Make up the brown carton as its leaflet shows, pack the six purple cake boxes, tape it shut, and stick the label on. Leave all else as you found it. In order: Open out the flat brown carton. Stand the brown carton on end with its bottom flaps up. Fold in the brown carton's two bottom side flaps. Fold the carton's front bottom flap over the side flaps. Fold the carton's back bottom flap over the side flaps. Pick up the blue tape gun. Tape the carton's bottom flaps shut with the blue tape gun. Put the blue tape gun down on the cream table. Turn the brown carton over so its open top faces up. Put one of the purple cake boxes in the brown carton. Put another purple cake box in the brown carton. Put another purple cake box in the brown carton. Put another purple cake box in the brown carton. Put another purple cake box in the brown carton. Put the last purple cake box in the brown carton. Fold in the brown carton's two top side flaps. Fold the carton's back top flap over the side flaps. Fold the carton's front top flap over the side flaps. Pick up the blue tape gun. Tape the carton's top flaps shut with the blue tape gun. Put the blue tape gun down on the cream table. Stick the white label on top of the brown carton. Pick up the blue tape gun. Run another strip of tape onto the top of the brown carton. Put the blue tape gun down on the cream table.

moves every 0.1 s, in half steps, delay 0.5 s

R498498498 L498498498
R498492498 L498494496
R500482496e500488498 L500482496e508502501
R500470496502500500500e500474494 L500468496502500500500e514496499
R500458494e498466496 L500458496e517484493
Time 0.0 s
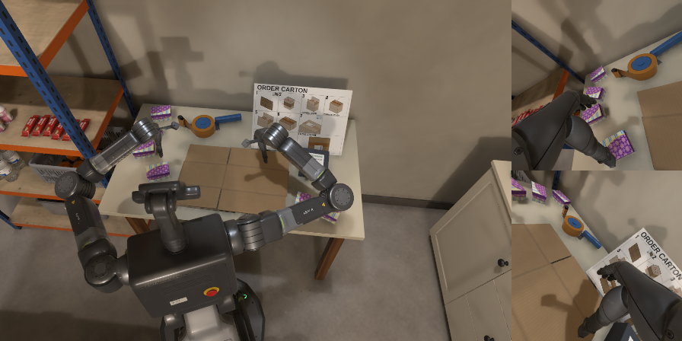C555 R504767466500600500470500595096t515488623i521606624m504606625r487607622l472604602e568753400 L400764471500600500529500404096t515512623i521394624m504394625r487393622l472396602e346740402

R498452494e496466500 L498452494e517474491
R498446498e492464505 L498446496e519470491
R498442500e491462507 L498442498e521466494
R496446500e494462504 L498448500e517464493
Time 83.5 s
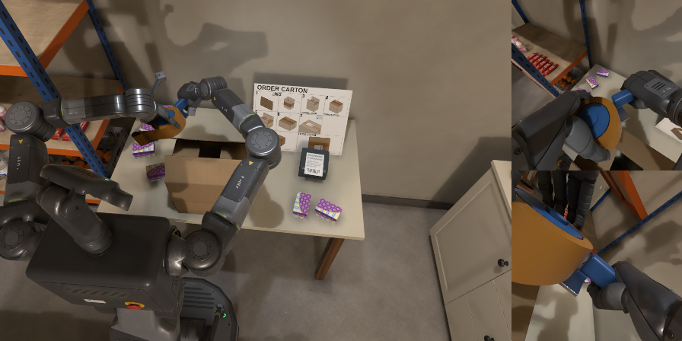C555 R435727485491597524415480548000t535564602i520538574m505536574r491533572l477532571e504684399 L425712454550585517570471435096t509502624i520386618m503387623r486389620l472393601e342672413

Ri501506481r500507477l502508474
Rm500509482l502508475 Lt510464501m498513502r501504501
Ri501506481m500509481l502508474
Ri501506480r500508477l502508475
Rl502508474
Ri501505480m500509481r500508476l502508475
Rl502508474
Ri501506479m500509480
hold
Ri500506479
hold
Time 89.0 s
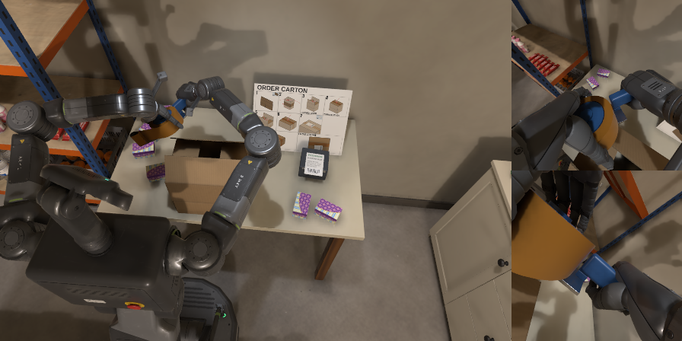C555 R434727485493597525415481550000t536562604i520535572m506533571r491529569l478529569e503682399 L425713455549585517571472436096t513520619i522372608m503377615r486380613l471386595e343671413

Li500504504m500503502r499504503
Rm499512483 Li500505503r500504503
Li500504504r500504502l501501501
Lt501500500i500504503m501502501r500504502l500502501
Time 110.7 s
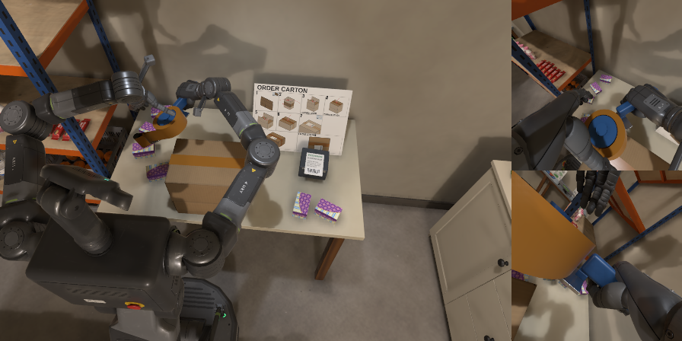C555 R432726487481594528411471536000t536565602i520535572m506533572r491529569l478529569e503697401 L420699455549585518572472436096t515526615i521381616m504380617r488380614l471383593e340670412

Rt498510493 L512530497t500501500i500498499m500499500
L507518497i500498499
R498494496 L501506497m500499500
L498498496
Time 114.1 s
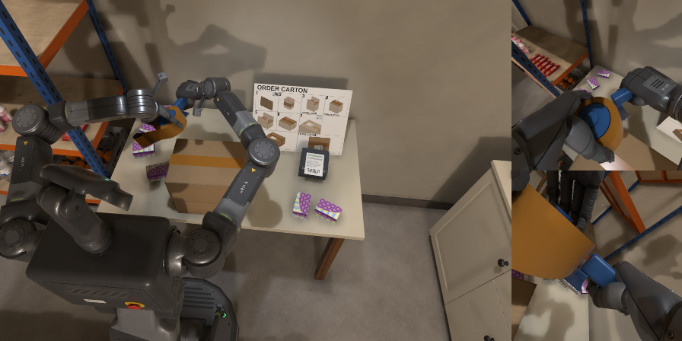C555 R432726487481594528411472536000t536565602i520535572m505533572r491529569l478529569e502697401 L425712454549585518572473436096t515506624i521387619m503390624r487393621l472395602e344676414

Rt492475485i498519493m499536494l496568489
Ri499511494m500514495r502519492l499531483
Rt496495495m500508495r500510495l502510491
Rt500498498i500505497l501505495
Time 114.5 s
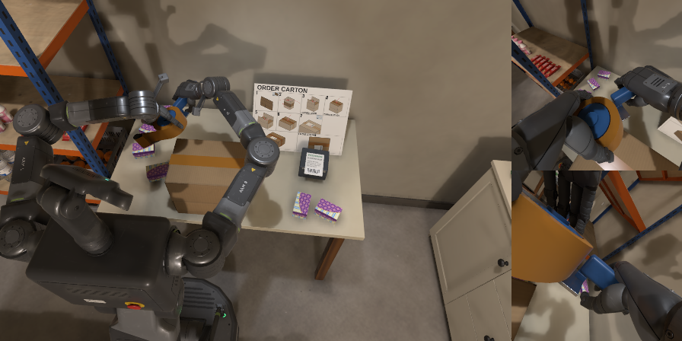C555 R432726487482594528411472537064t528503625i523591619m505572613r488554605l476539588e502696401 L425713454548586519572474436096t514506624i521387619m503390624r487392621l472395602e344676414

Rm500503498l501505495 L497496497t500466502r502509502
R500494496t499500498r500501499
R504472489t499500499
R508448483
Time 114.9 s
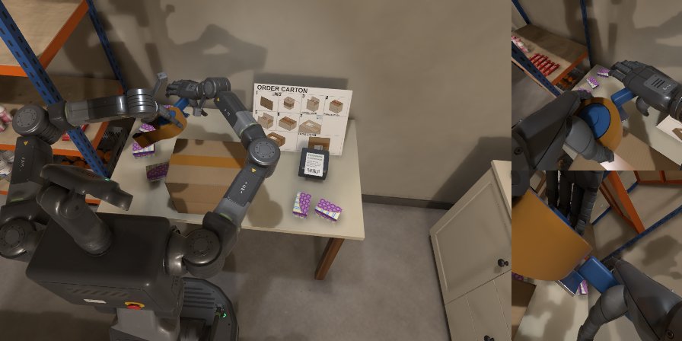C555 R432726487481594528411471536096t517466609i521625610m504625611r488624608l469618591e503697401 L425713454549585517571472436096t515506624i522387619m503390624r486392621l472395602e343676414

R511436480
R516440473500498500500 L496500502501502502500
R538464459498494505500 L485522529504516509500
R563488441499490512500 L471546561507532515500
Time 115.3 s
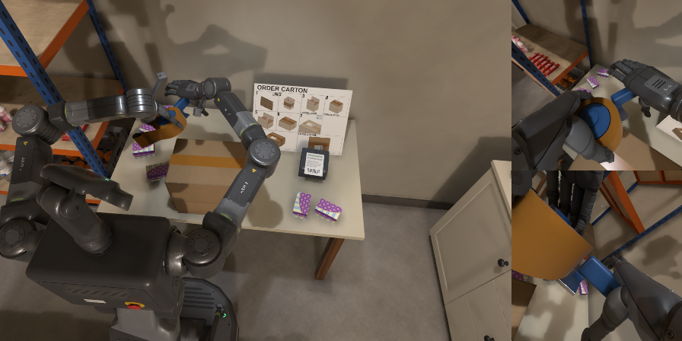C555 R432726487481594528411471536096t516464607i521630607m504630608r488631605l470624585e503697400 L425713454549585517571472436096t515507624i522387619m503390624r487392621l472395602e343677414

R578502430498488516500 L463560578508540518500
R581504426497488517500 L462562581511540519500i497521505r503509502
R577504428497488517500 L462560576511540519500
R577502428498486516500 L462560576511540519500
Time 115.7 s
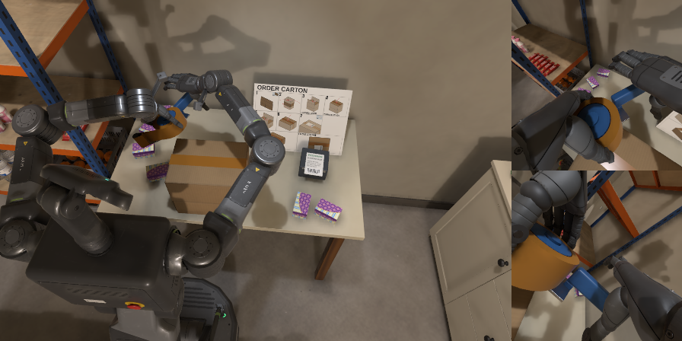C555 R436714482480594529411470535096t515464606i521630607m504631608r488631604l470624585e509692397 L425713455549586516570473434096t514507624i522387619m503390624r487393621l472395602e342677415

R577502428498486514500 L460560577511540519500t500466502
R577502428496486515500 L463562574510538517500
R575504429497486517500 L469568562509532516500
R577504428498488516500 L476576548508526512500
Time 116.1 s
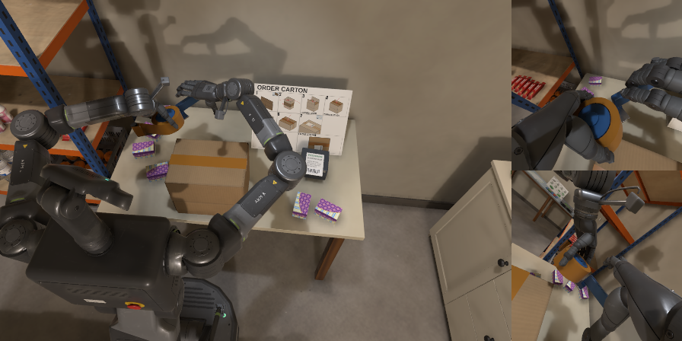C555 R450714470469592526412462529096t515464606i521630607m504631608r488631604l470624585e522697387 L418725469542590509554483418096t514507624i522388619m503390624r487393621l472395602e338683415

R577504428498488516500 L486582526508518507500
R575504429496486515500 L493578508
R577504428496486515500 L497552497503502501500
R575504429497486517500
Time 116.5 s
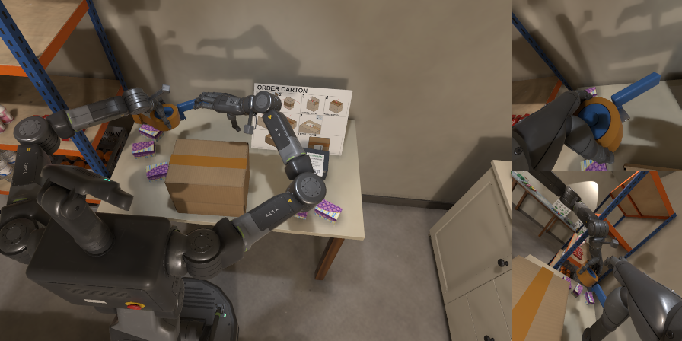C555 R466714455457588522415453522096t515464606i521630607m504631608r488631604l470624585e534703373 L411739485531595504530494405096t514507624i521388619m503390624r487393622l472395602e336690415

R575504429498486516500 L497496499
R576504431498488514500
R578502430496488515500
R573504434496488515500
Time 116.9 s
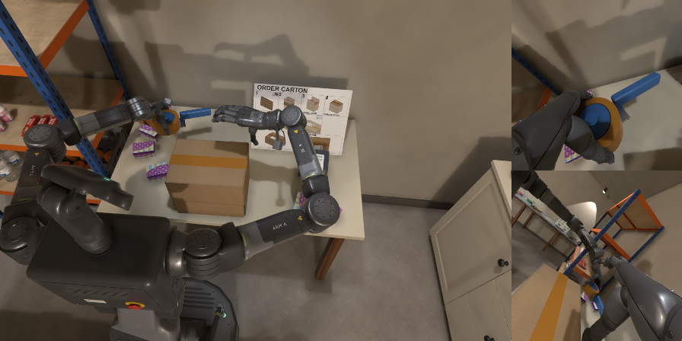C555 R482715440445582516419443515096t515464606i521630607m504631608r488631604l470624585e541705358 L407757492525597504517500401096t514508624i521389619m503390624r487393622l472395602e337699415

R544502456498490510500
R514500483
R498498496500498500500
Lt500467502m502518501
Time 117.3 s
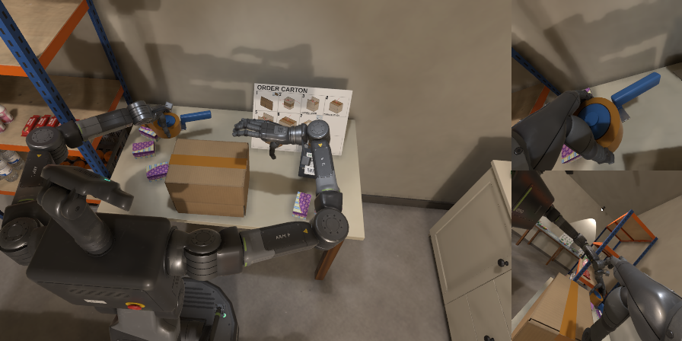C555 R498716426435576510425435509096t515464606i521630607m504631608r488631604l470624585e545705347 L407759492525597504517500401096t514508624i521389619m503391624r487393622l472395602e337701415

hold
hold
hold
R497498497 L498492496
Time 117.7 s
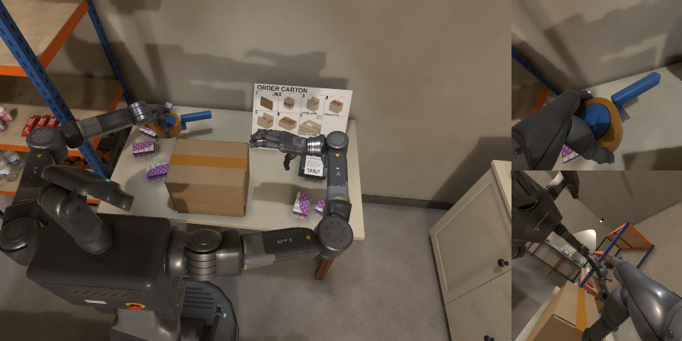C555 R508716417429571505429429505096t515464606i521630607m504631608r488631604l470624585e547704342 L408759492525597504517500401096t514508624i521389619m503391624r487393622l472395602e337701415

R495498498 L497492497
hold
R495496498
hold
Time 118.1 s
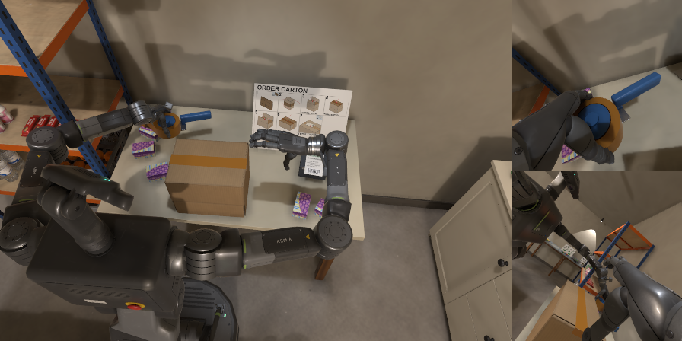C555 R508716417430571505429429505096t515464606i521630607m504631608r488631604l470624585e547704342 L407759492525597504517500401096t514508623i521389620m503391624r487393622l472395602e337701416

hold
B503499500
B512494498
B525488496
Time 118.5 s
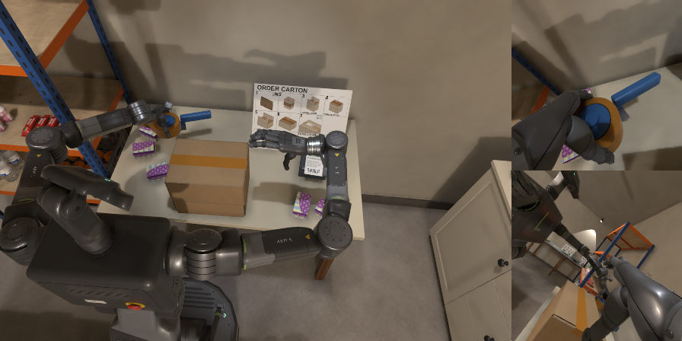C555 R507717417430571505429429505096t515464606i521630607m504631608r488631604l470624585e547704342 L407759492525597504517500401096t514508623i521389620m503391624r487393622l472395602e337701415

B537482494
B546478493
B550476492
L501496502 B550476492
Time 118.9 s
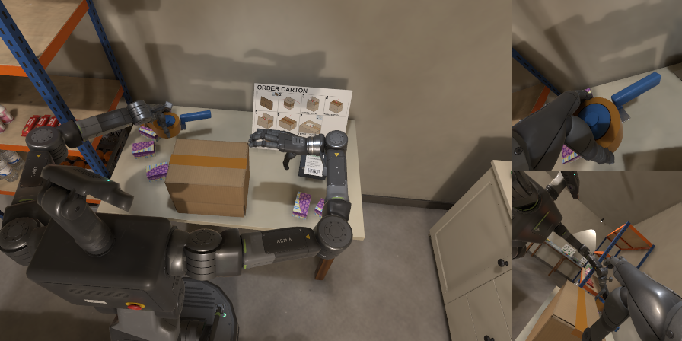C555 R507716417430571505429429505096t515464606i521630607m504631608r488631604l470624585e547704342 L408759492525597504517500401096t514508623i521389620m503391624r487393622l472395602e337701416

B546477492
B537481494
B527487496
B514493498
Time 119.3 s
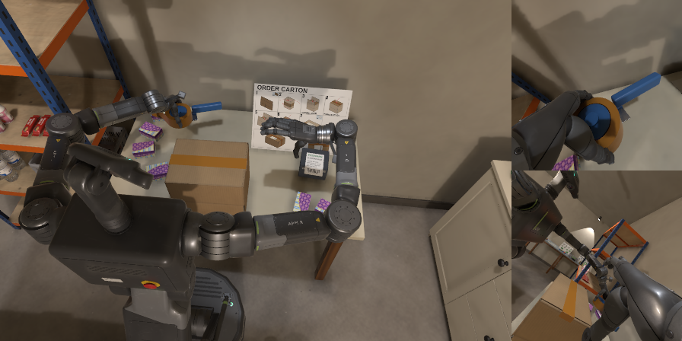C555 R519717432430571506429429506096t515464606i521630607m504631608r488631604l470624585e555705354 L420759509526597504515500401096t514508623i521389620m503391624r487393622l472395602e347701431

hold
hold
hold
hold
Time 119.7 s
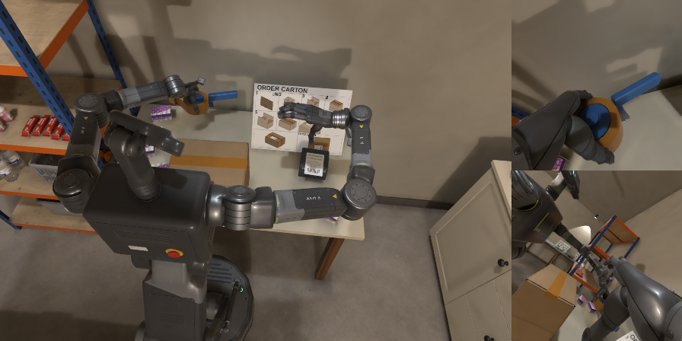C555 R532717448430571508430429508096t515464606i521630607m504631608r488631604l470624585e567704369 L435759527525597503513500401096t514508623i521389620m503391624r487393622l472395602e360700451

hold
Li497520505r502510502
hold
hold
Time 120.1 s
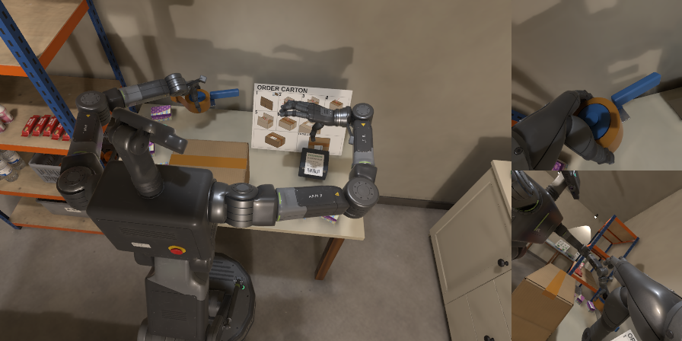C555 R532716448430571508429430508096t515464606i521630607m504631608r488631604l470624585e569704371 L436758527526597504513500401096t514508623i521389620m503391624r487393622l472395602e362700454

hold
hold
L499532498
L501568497
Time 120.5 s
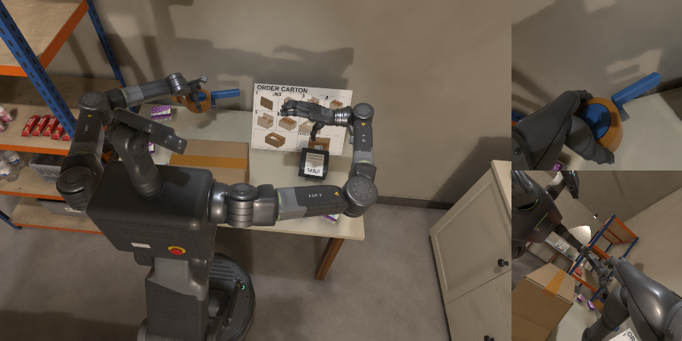C555 R533717449430571508430429508096t515464606i521630607m504631608r488631604l470624585e569704372 L437759528525597503513500401096t514508623i521389620m503391624r487394622l472395602e363701455

L499586494
L500578496
L497576495
L499572494
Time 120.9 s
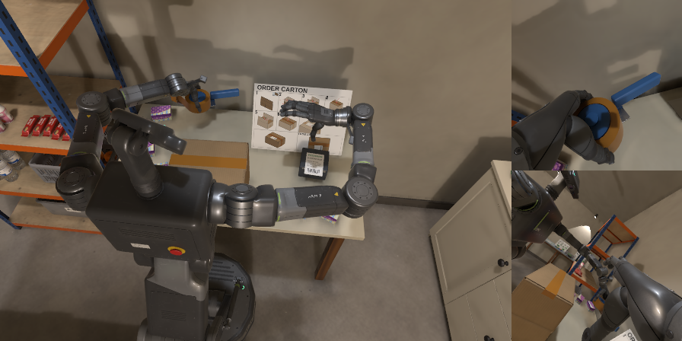C555 R533716449430571508430429508096t515464606i521630607m504631608r488631604l470624585e569704372 L436761528526597503513500401096t514508623i521389619m503391624r487394622l472395602e363702455

L500542496
L498512496
hold
hold
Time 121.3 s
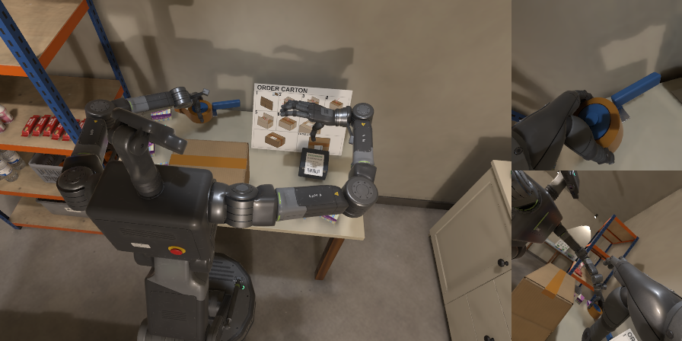C555 R533716449430571508430429508096t515464606i521630607m504631608r488631604l470624585e569704372 L437780527525597503513500401096t514508623i521389620m503391624r487394622l472395602e367711454

hold
hold
L498496501
L496496502
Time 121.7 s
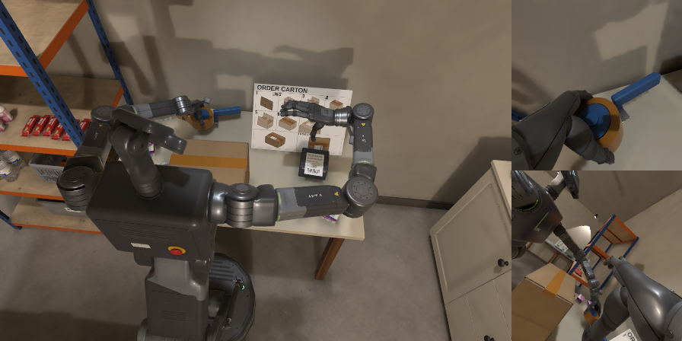C555 R533716449430571508430429508096t515464606i521630607m504631608r488631604l470624585e569704372 L437786527526597503513500401096t514508623i521389620m503391624r487394622l472395602e368715453

hold
hold
hold
L499520498
L499546498
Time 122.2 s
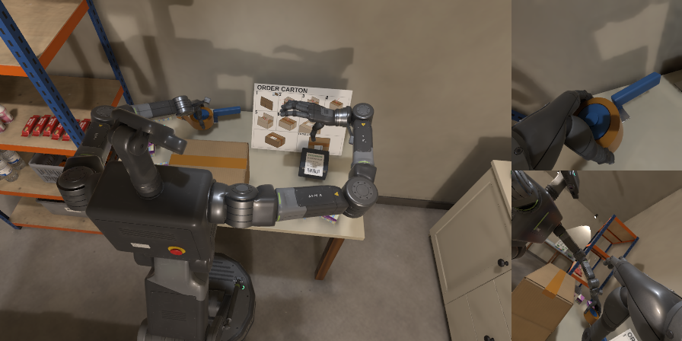C555 R533716449430571508430429508096t515464606i521630607m504631608r488631604l470624585e569704372 L437786527526597503513500401096t514508623i521389620m503391624r487394622l472395602e368715453

L498556496
L496548497
L498534496
L497522499
L497510499
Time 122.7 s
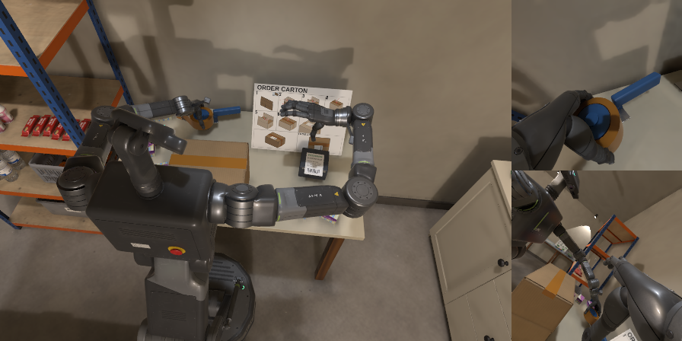C555 R533716449430571508430429508096t515464606i521630607m504631608r488631604l470624585e569704372 L437789527526597503513500401096t514508623i521389620m503391624r487394622l472395602e370718453

hold
hold
hold
hold
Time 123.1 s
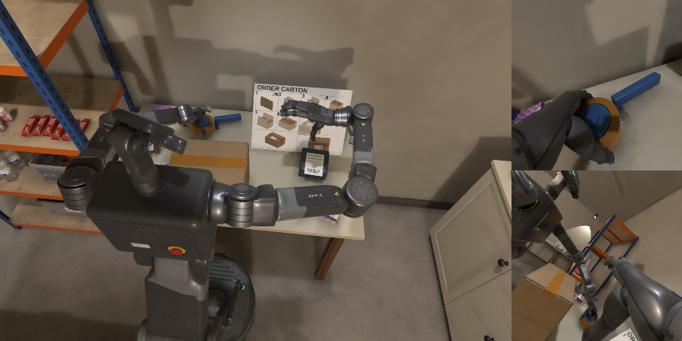C555 R533716449430571508430429508096t515464606i521630607m504631608r488631604l470624585e569704372 L437799527526597503513500401096t514508623i521389620m503391624r487394622l472395602e373722451

Lt500475503i498514505m501513502r502507502
Lt500492502i499505502m500504501r501502501
Lt500501500i500500499m500499500r500499500
Lt500501500i500500499m500499499r500499499l500498499
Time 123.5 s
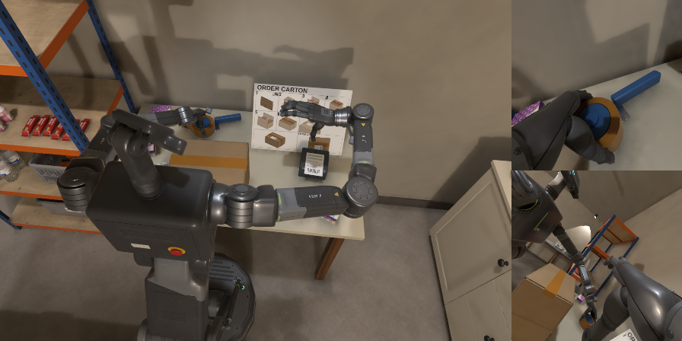C555 R533716449430571508430429508096t515464606i521630607m504631608r488631604l470624585e569704372 L437800527526597504513501401096t515508623i521389619m503391624r487394622l472395602e373723451

Lt500500501i500499499m500498498r500498499
Lt500500501i500498499m500498498r500498498l500497498
Lt500503499i500494496m500495496r500495497l500496497
Lt501511494i500487490m501491493r501491494l500495496
Lt498514492i500487491m501494495r501493496
Lt500508495i500494496m500499499
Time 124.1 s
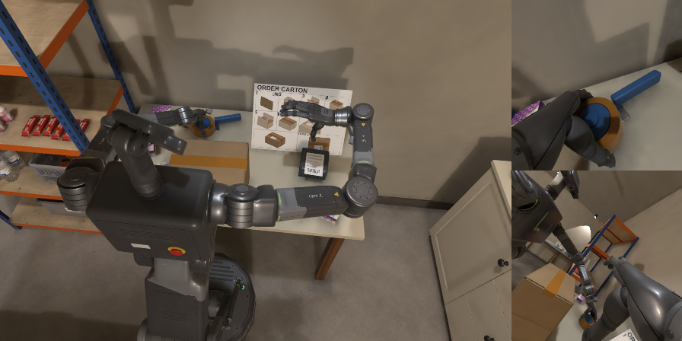C555 R533716449430571508430429508096t515464606i521630607m504631608r488631604l470624585e569704372 L437800527526597504513501401096t514512623i521386618m503389624r487392621l472395601e373723451

L499492498t500500499i500501502m500503502
L499472498i500504504l499496497
L497452499t501498501i500504504
L497440499i500504504
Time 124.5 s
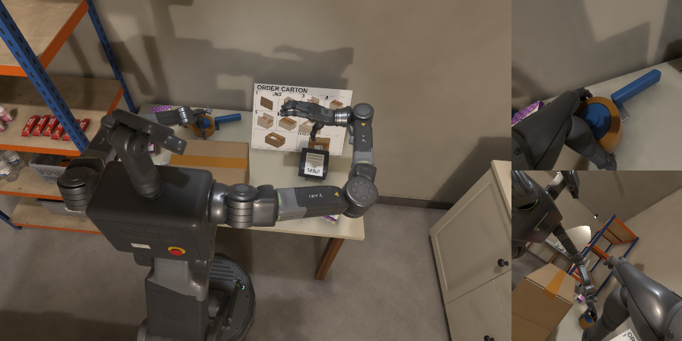C555 R533716449430571508430429508096t515464606i521630607m504631608r488631604l470624585e569704372 L437800527526597503513500401096t515523618i521374609m504380617r488383616l473392599e373723451

L496440497i500505503l499496497
L498440496i500505503
R501504502501500497500 L497436499497498495500i500505503
R514536520502502486500 L495418498491482473500
